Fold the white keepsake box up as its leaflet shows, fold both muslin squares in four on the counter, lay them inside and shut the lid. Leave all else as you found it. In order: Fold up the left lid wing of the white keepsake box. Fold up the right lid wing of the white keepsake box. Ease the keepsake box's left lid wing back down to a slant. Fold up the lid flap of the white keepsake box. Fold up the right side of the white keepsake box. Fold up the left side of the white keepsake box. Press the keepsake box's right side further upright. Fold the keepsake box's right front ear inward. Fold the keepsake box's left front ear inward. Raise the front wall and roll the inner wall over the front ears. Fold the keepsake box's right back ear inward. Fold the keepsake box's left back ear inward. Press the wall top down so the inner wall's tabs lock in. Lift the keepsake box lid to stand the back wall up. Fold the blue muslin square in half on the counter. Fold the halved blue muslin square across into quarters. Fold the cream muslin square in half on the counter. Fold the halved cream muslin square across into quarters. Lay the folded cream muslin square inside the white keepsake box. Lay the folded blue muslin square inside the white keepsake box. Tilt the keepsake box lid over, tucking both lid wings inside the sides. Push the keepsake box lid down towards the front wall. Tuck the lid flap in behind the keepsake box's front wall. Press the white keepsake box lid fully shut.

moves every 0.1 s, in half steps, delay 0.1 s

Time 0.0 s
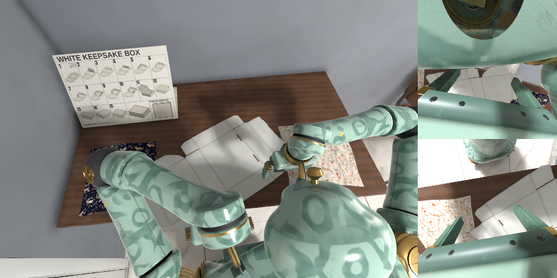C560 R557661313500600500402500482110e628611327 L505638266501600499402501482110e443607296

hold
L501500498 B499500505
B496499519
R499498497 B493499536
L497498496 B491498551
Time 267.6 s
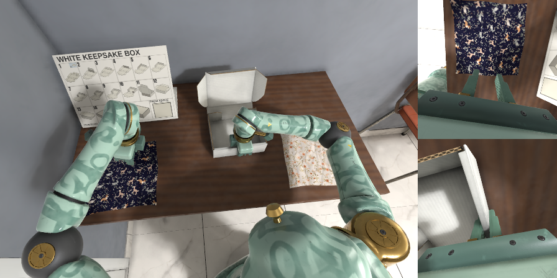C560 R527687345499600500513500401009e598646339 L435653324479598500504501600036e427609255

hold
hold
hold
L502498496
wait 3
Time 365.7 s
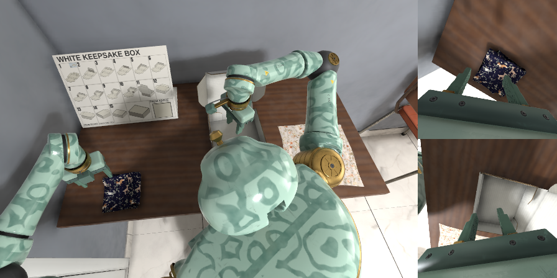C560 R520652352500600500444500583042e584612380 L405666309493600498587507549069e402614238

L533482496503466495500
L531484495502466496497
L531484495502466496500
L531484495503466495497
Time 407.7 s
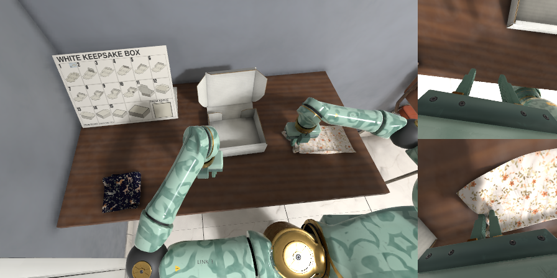C560 R585690356507600500600493502009e651639336 L494662313500600500600500502050e465633251

hold
hold
R502498501
R502492501500500500500
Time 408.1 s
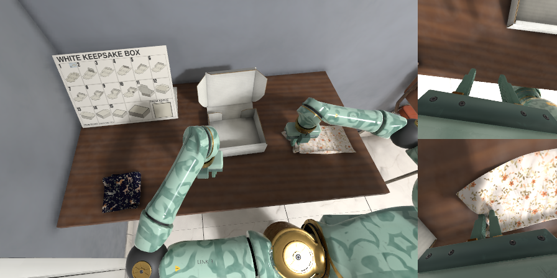C560 R585690356507600500600493502009e651638336 L494662313500600500600500502050e465633251

R503480499499500502500
R503470499500500504500
R505468498500500504500
R509470500499500506500
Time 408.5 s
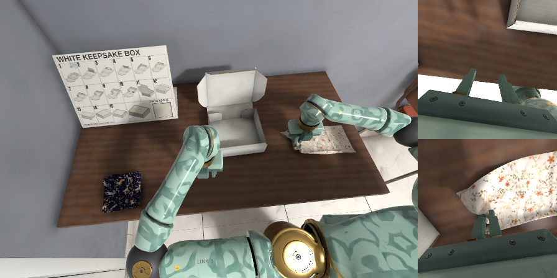C560 R586685356505600501600495502008e652637337 L494662313500600500600500502050e465633251

R511470501499500506500
R513470500499500506500
R513472500499502506500
R513472500499502506500
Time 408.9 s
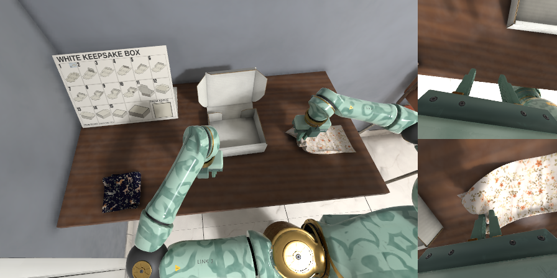C560 R588679356500600500600500502008e656634337 L494662313500600500600500502050e465633251

R516474499500502504500
R518476500500500504500
R521478499499502506500
R522480500499502506500
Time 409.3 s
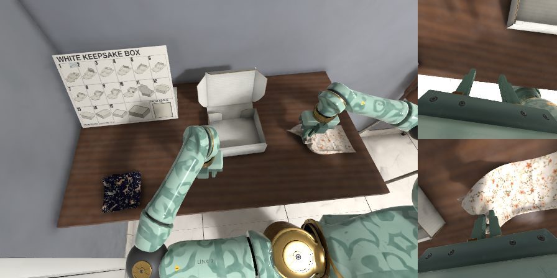C560 R591674357496600500600504501008e661632338 L494662313500600500600500502050e465633251

R525484499499504506500
R527484500499504506500
R528486498499504506500
R527486500499502506500
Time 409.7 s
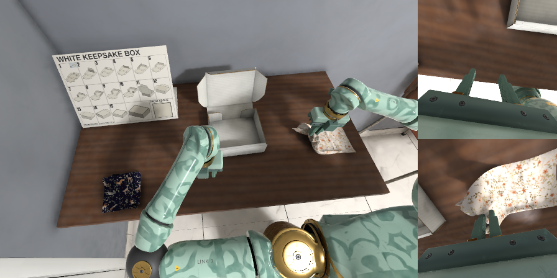C560 R597670357491600500600509498008e668632338 L494662313500600500600500502050e465633251

R527486500499502506500
R527488500499504506500
R528494498499504506500e531518495
R528500498499506506500e532522494
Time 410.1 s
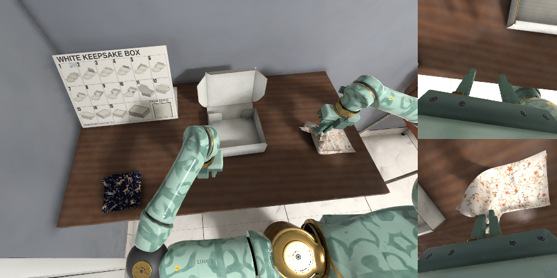C560 R602668357486599500599514496008e675633337 L494662313500600500600500502050e465633251

R528504498498506508500
R530504499496506507500
R530506499497504505500
R529508501499504506500
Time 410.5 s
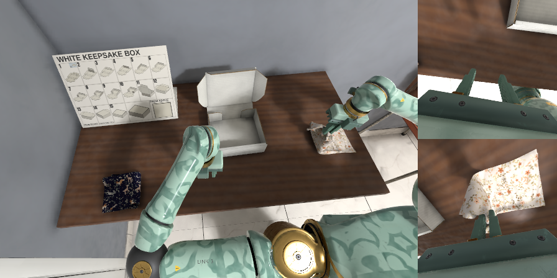C560 R608669357481598499598519491008e683637335 L494662313500600500600500502050e465633251

R527508500499506506500
R528508498499506506500
R528510498497506505500
R528512498497506505500
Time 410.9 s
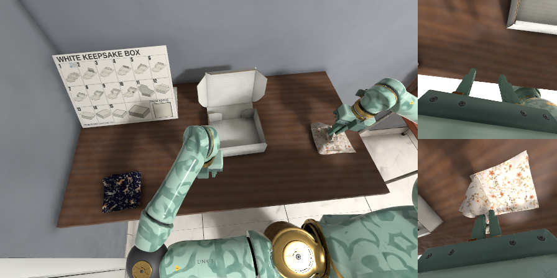C560 R614671357477597499596523488008e690641333 L494662313500600500600500502050e465633251

R526514497499504506500
R525514499499504506500
R525516499499506506500
R525516499497506505500
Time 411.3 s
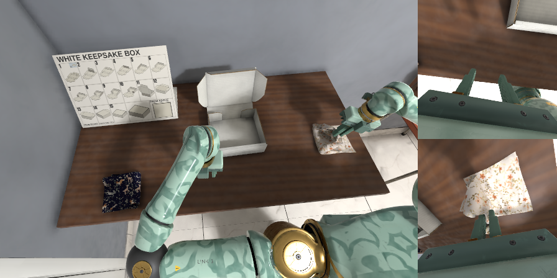C560 R620674357472596499595528484008e696645330 L494662313500600500600500502050e465633251

R523518498498504508500
R523516498498504508500
R521520497498502508500
R519520498499500506500
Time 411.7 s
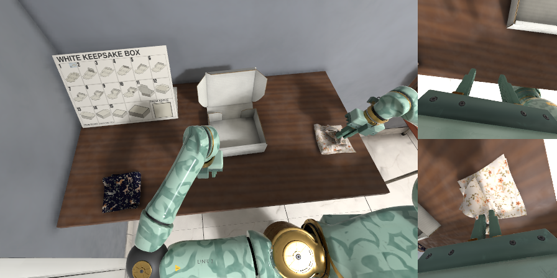C560 R625678357467594499593532480008e702650325 L494662313500600500600500502050e465633251

R517518497499500506500
R513512497500502504500
hold
hold
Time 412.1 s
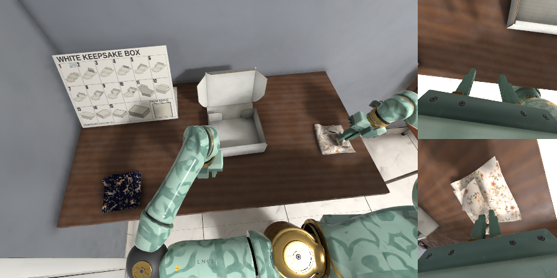C560 R628681356463593499591536480008e706653322 L494662313500600500600500502050e465633251

R500500500
hold
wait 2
R500500500502496501500
R500500500502494501500
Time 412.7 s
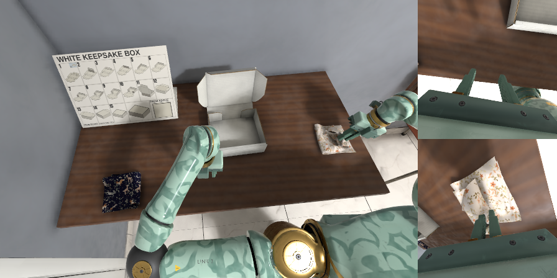C560 R628681356463593499591536480008e706654322 L494662313500600500600500502050e465633251

R499500502503492499500
R497500501505490498500
R496502503505488498500
R498502504505488498500
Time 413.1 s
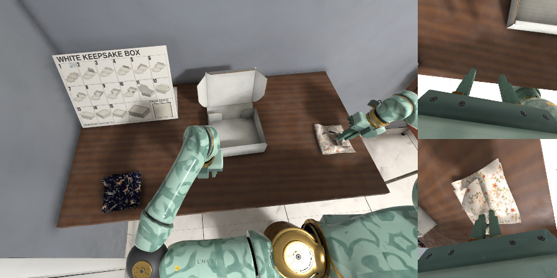C560 R628682357463593499592536486008e706653322 L494662313500600500600500502050e465633251

R498502504504488497500
R499502502505488498500
R499500502505490498500
R499500502504492497516
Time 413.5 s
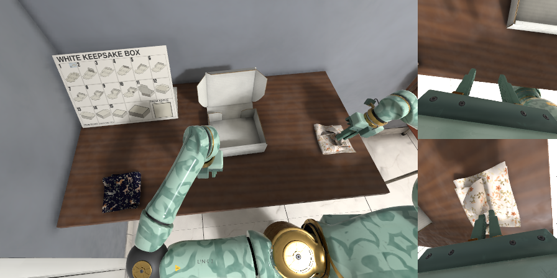C560 R627682358465594499594535495008e705652323 L494662313500600500600500502050e465633251

R500498500
R503496499500500500519
R504490500
R506484501501500498516
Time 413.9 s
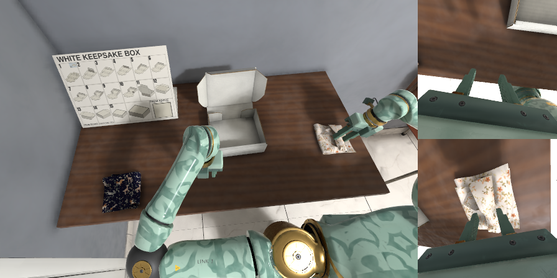C560 R627682358466594499594534499044e705651323 L494662313500600500600500502050e465633251

R507476504500500487500
R507468504500500473510
R504462506501500467500
R501462507503500468500
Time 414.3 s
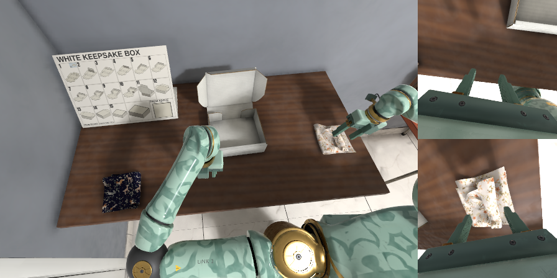C560 R628678359475597499597525499070e703645326 L494662313500600500600500502050e465633251

R501474503501500480500
R500488500
hold
hold
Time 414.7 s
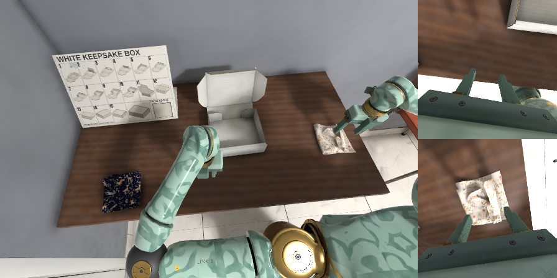C560 R629672360489599500599511499070e698636330 L494662313500600500600500502050e465633251

hold
hold
hold
hold
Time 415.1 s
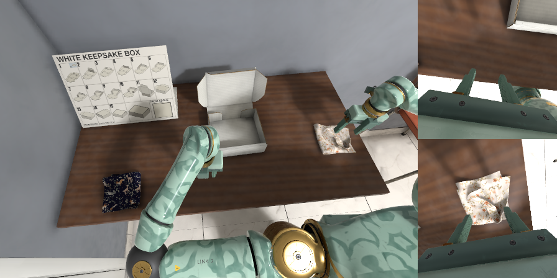C560 R628672360489599500599511499070e697636330 L494662313500600500600500502050e465633251

hold
hold
R496506498500498491503
R491510500501498485505
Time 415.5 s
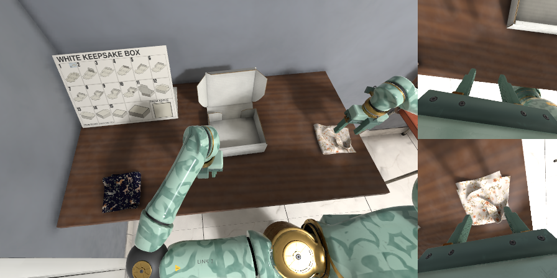C560 R628672360489599500599511499070e697636330 L494662313500600500600500502050e465633251

R487512500502496483500
R489512499501496485503
R491512500501498485500
R490510502502498483500
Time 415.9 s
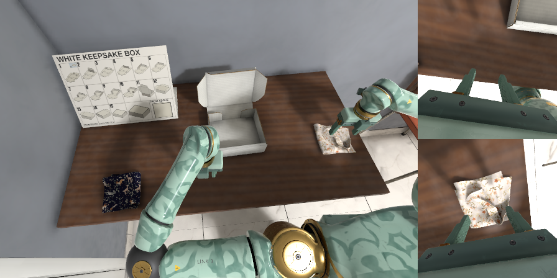C560 R626675360500600500600500501078e692633333 L494662313500600500600500502050e465633251

R489510499502498483500
R489510499501498485500
R494506499500498491500
R498502499500500496503
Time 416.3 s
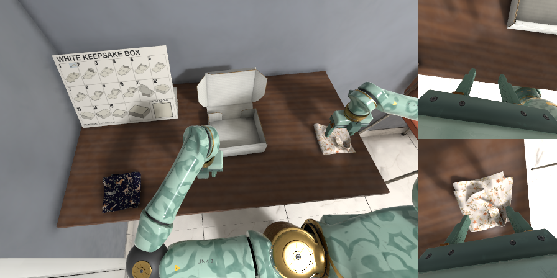C560 R624678360512599500599488502078e685630335 L494662313500600500600500502050e465633251

hold
hold
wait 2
R503502499
R503504499
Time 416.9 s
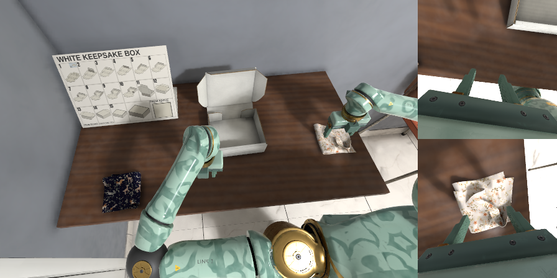C560 R624678360514599500599486502081e683630335 L494662313500600500600500502050e465633251

R505508498
R506510496
R506512496
R506512496
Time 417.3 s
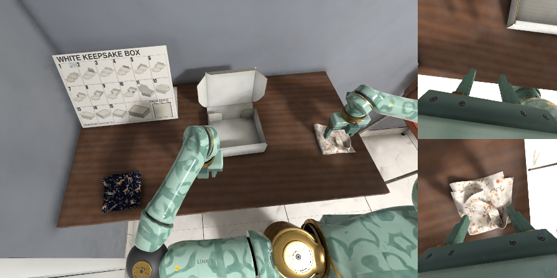C560 R625680360514599500599486502081e684631335 L494662313500600500600500502050e465633251

R507512499
R507512499
R505512498
R505512498
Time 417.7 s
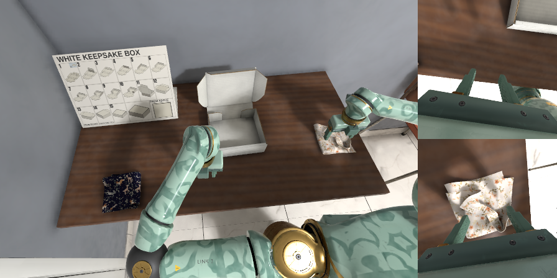C560 R626683360514599500599486502081e686633335 L494662313500600500600500502050e465633251

R507512499
R506510501
R508504502
R511498505
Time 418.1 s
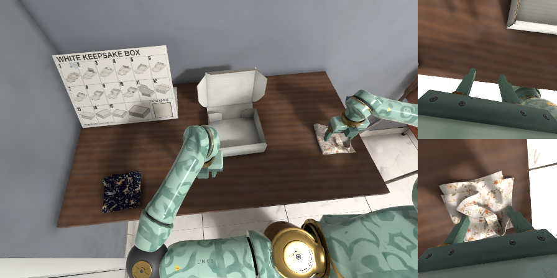C560 R627685360514599500599486502081e687634334 L494662313500600500600500502050e465633251

R513496506
R513494506
R511492505
R512490504
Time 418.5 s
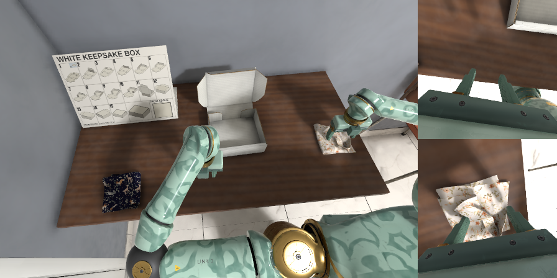C560 R630685361514599500599486502081e689634334 L494662313500600500600500502050e465633251

R512490504
R510490503
R510492503
R512492504
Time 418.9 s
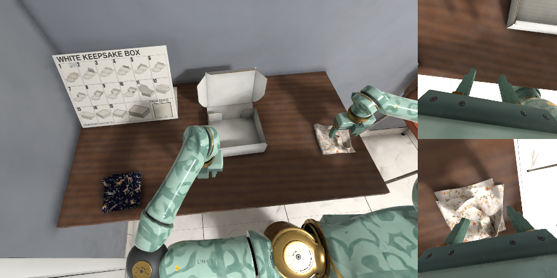C560 R632683362514599500599486502081e690632333 L494662313500600500600500502050e465633251

R512492504
R512490504e508502497
R512492504
R514496503
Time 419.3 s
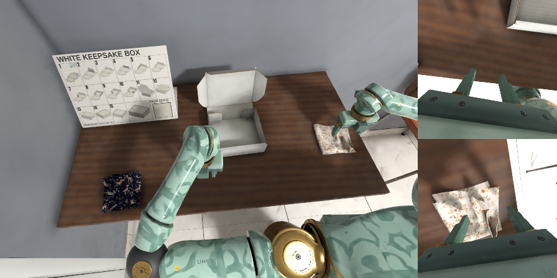C560 R635681363514599500599486502081e692632333 L494662313500600500600500502050e465633251

R514496503
R514496503
R514496503
R514496503
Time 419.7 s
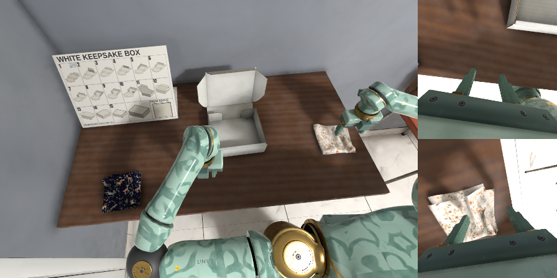C560 R638681364514599500599486502081e694632332 L494662313500600500600500502050e465633251

R513498502
R513500500
R515502501
R515502501
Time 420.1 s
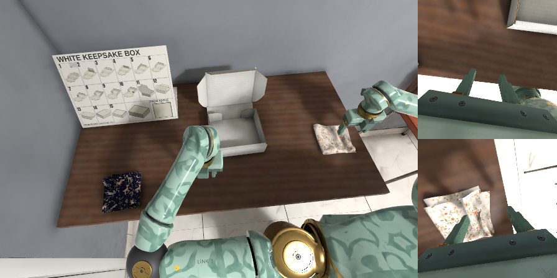C560 R640680364514599500599486502081e696631331 L494662313500600500600500502050e465633251

R513502500
R513502500
R515502501
R513504500
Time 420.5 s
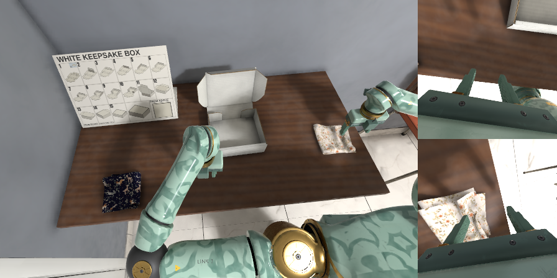C560 R643681365514599500599486502081e698631330 L494662313500600500600500502050e465633251

R513504500
R513504500
R513504500
R513504500
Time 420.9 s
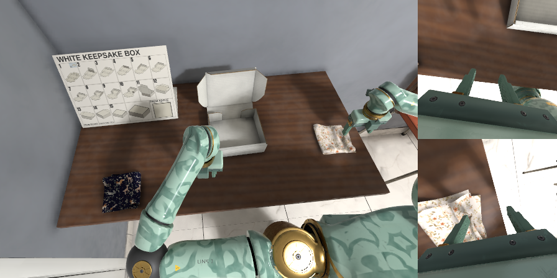C560 R646682365514599500599486502081e700632329 L494662313500600500600500502050e465633251

R511502501
R507502499
hold
hold
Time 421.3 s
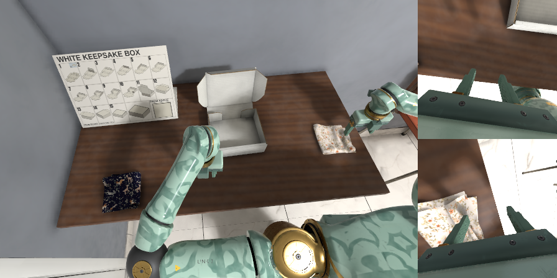C560 R648683365514599500599486502081e702632328 L494662313500600500600500502050e465633251

hold
R498488499
R496476498
R491462496
R486456493499500502495
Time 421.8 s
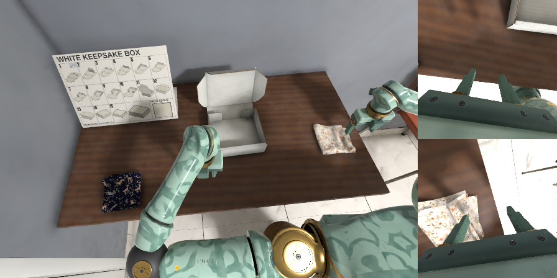C560 R648680365514599500599486502081e702631328 L494662313500600500600500502050e465633251

R477458493500500504500
R466466492500500504495
R457472492499500506500
R453478492500502509495
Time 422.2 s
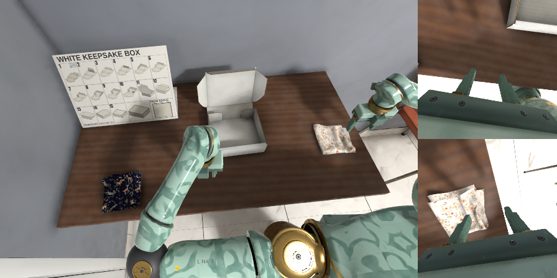C560 R642672363511599500599489502072e699627329 L494662313500600500600500502050e465633251

R451480491500502509500
R449480490500500509496
R449480490500500509500
R452482489500502509497
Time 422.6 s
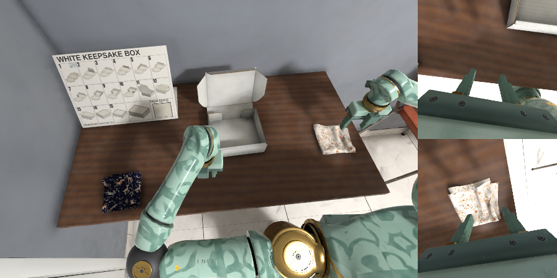C560 R631668362505600500600495502063e694626332 L494662313500600500600500502050e465633251

R462484492500502509500
R471488495
R484494496
hold
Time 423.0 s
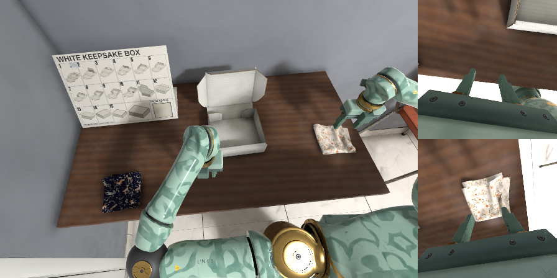C560 R624665360501600500600499501060e689626333 L494662313500600500600500502050e465633251

R501498498
hold
hold
hold
R496504498502500501500
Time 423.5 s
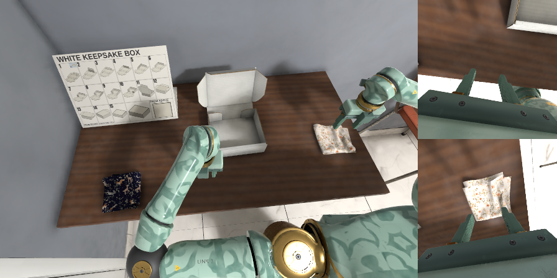C560 R623665360500600500600500501060e688626334 L494662313500600500600500502050e465633251

R492512498504498500500
R487520498507498499500
R484524496508498497497
R482526496510498498500
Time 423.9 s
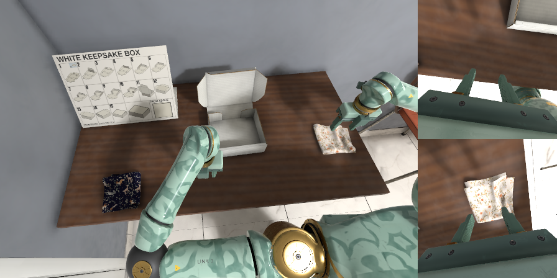C560 R621668360501600504600499502060e688627334 L494662313500600500600500502050e465633251

R482528496510496498500
R481526497511496496500e487522505
R481526497511498496500
R482526496510498498500
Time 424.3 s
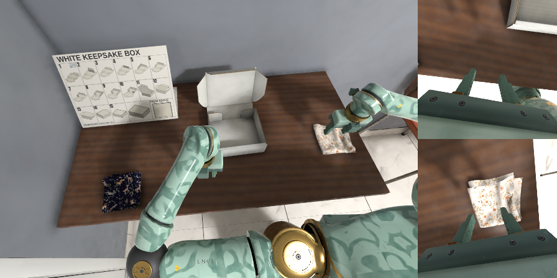C560 R618674360503599511600496504057e685631335 L494662313500600500600500502050e465633251

R484528496510498498497
R487530498507498499500
R489530499504498500500
R492530498
